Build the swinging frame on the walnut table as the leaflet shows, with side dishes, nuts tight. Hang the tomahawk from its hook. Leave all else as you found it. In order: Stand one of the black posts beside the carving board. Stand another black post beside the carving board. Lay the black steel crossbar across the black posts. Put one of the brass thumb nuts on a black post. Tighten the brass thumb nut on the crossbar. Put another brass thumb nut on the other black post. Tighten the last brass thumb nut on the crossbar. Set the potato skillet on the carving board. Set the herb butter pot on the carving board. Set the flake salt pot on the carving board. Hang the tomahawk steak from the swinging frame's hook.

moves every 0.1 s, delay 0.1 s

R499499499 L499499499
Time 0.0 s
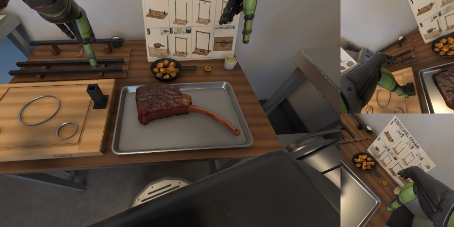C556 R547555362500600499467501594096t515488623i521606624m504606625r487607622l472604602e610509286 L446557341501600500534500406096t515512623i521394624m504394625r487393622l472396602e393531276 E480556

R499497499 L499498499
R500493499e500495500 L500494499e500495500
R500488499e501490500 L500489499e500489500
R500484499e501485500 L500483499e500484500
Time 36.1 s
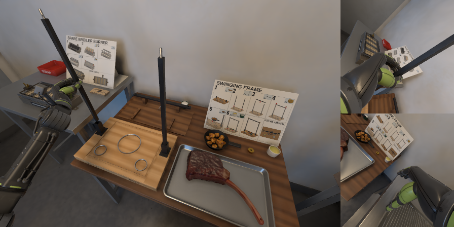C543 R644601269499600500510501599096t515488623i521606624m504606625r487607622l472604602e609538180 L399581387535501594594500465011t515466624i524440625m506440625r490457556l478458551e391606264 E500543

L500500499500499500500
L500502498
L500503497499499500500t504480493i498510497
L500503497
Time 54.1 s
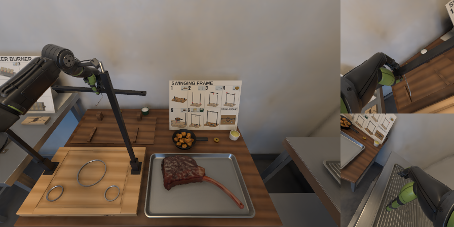C543 R644601269499600500511500599096t515488623i521606624m504606625r487607622l472604602e609538177 L417593391500600502496502400017t515466626i522434628m504434628r490459566l479461560e393564293 E500543

B453500500
B462501500
B473501500
B485500500
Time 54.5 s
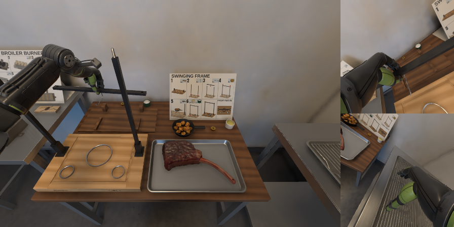C543 R644601269499600500511500599096t515488623i521606624m504606625r487607622l472604602e609538181 L417592391500600503496503400017t515466626i522434628m504434628r490459566l479461560e393564296 E500543

hold
hold
hold
hold
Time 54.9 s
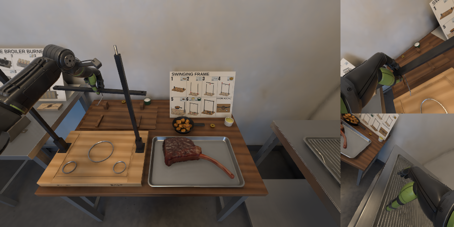C543 R644601269499600499510501599096t515488623i521606624m504606625r487607622l472604602e609538180 L417593391500600502496502400017t515466626i522434628m504434628r490459566l479461560e393564295 E500543

hold
hold
hold
hold
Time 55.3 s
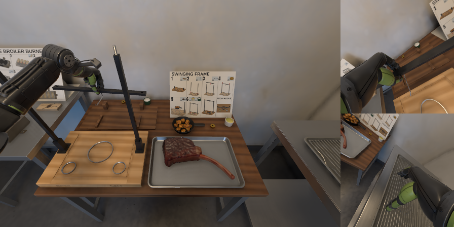C543 R644601269499600500511500599096t515488623i521606624m504606625r487607622l472604602e609538180 L417593391500600502496502400017t515466626i522434628m504434628r490459566l479461560e393564296 E500543

hold
hold
E508497
E528489
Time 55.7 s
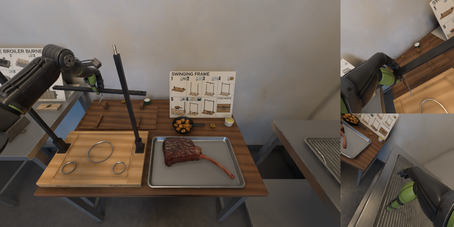C543 R644601268499600499511501599096t515488623i521606624m504606625r487607622l472604602e609538180 L417593391500600502496502400017t515466626i522434628m504434628r490459566l479461560e393564295 E500543

E551480
E562476
E551481
hold
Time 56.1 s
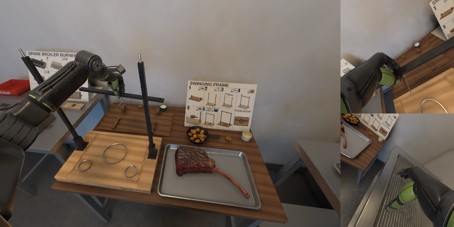C539 R649603238499600500530501595096t515488623i521606624m504606625r487607622l472604602e597539158 L450595403500600502476502403017t515466626i522434628m504434628r490459566l479461560e408566314 E511539

hold
hold
hold
hold
